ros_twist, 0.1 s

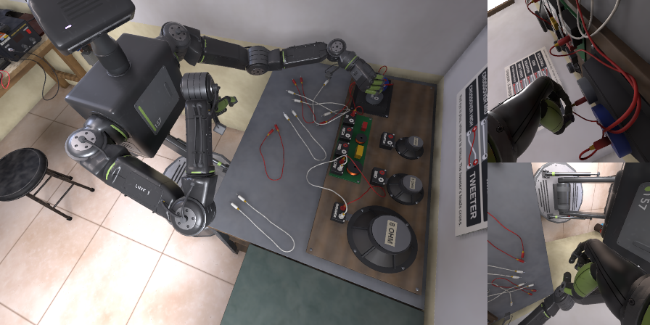R 289 83 219, 33 76 -57, -68 -23 -70, 10, tips 17 29 106, 18 65 107, 6 44 74, -10 40 66, -21 39 60. L 749 428 102, 92 27 -29, -27 96 4, 0, tips 16 -40 107, 19 -51 108, 7 -45 63, -10 -42 56, -22 -41 51. Base. Camera 567 -359 807, -24 40 -88, 93 36 -9

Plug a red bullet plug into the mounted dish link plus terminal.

right_twist: {linear: {x: 0.007, y: 0.004, z: -0.003}, angular: {x: 0.00, y: 0.00, z: 0.00}}
right_gripper: {position: 0.011}
right_thumb: {thumb_x: 0.000, thumb_y: 0.000, thumb_z: 0.000}
right_index: {index_x: 0.000, index_y: 0.000, index_z: 0.000}
right_middle: {middle_x: 0.000, middle_y: 0.000, middle_z: 0.000}
right_ring: {ring_x: 0.000, ring_y: 0.000, ring_z: 0.000}
right_little: {little_x: 0.000, little_y: 0.000, little_z: 0.000}
left_twist: {linear: {x: 0.006, y: -0.004, z: 0.078}, angular: {x: 0.00, y: 0.00, z: 0.00}}
left_gripper: {position: 0.000}
left_thumb: {thumb_x: 0.000, thumb_y: 0.060, thumb_z: 0.024}
left_index: {index_x: -0.010, index_y: -0.070, index_z: 0.025}
left_middle: {middle_x: 0.000, middle_y: 0.005, middle_z: 0.020}
left_ring: {ring_x: 0.001, ring_y: 0.001, ring_z: 0.023}
left_little: {little_x: -0.002, little_y: 0.002, little_z: 0.024}
cmd_vel: {linear: {x: 0.000, y: 0.000}, angular: {z: 0.00}}
